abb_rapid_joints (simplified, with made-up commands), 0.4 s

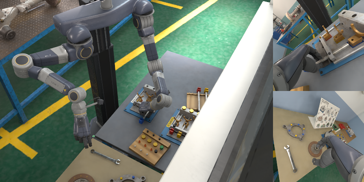R joints 92 92 -105 114 51 -55 66, 421 -420 222, 0 0 -100, 88 -47 0, 44, tips 16 17 124, 24 76 125, 6 76 126, -10 41 66, -21 39 60. L joints -9 30 -26 62 44 -112 -122, 355 9 31, -2 -1 -100, 93 35 -3, 7, tips 15 -35 124, 24 -58 125, 7 -58 125, -10 -43 56, -22 -41 51. Torso joints 618. Base. Camera 1199 -712 1358, -56 43 -71, 62 78 -2
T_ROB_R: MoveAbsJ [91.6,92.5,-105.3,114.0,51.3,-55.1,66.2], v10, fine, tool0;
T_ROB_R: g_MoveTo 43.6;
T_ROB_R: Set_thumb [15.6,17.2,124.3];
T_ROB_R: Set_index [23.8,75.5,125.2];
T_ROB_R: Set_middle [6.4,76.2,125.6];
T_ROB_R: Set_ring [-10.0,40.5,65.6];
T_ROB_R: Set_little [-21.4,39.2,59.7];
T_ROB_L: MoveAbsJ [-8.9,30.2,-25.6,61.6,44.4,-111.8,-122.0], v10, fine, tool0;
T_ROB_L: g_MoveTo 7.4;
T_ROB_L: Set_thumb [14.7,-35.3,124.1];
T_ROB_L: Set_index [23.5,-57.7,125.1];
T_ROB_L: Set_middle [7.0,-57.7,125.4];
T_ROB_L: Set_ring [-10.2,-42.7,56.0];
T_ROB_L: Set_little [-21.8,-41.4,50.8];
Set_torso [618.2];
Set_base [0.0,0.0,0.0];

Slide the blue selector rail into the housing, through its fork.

T_ROB_R: g_MoveTo 44.0;
T_ROB_R: Set_thumb [15.5,17.3,124.3];
T_ROB_R: Set_index [23.8,75.5,125.3];
T_ROB_R: Set_middle [6.4,75.8,125.6];
T_ROB_R: Set_ring [-10.1,40.5,65.4];
T_ROB_R: Set_little [-21.2,39.2,59.8];
T_ROB_L: MoveAbsJ [-6.6,28.2,-25.7,64.6,43.4,-113.6,-122.7], v40, fine, tool0;
T_ROB_L: g_MoveTo 0.0;
T_ROB_L: Set_thumb [15.8,-53.7,117.1];
T_ROB_L: Set_index [22.0,-48.8,121.5];
T_ROB_L: Set_middle [5.9,-47.0,120.4];
T_ROB_L: Set_ring [-10.3,-43.0,55.9];
T_ROB_L: Set_little [-21.1,-40.6,51.2];
Set_base [0.1,-0.1,0.0];
